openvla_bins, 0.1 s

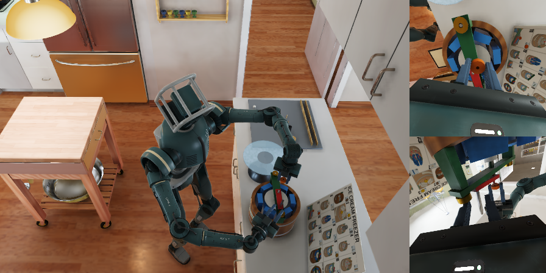R 327 330 1420, 66 -58 48, -75 -51 41, 30. L 371 203 1487, 0 68 73, 90 33 -30, 29. Base. Camera 1507, 0 -68 -73

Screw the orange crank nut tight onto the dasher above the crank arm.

128 128 128 128 128 128 70 124 135 126 128 126 125 44 128 128 128
